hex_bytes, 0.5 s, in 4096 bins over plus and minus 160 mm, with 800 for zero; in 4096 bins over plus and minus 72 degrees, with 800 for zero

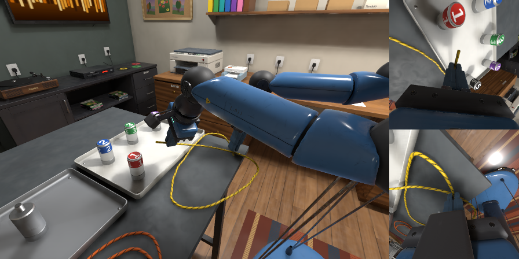R 136 371 525, -28 96 -7, 89 28 35, 5. L -68 305 458, -35 86 37, -34 -48 80, 5. Base. Camera 1223, 0 50 86, 100 0 0

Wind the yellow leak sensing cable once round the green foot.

85783D8098238AE718FFD81FBAABF18B97A7845FEE800800800
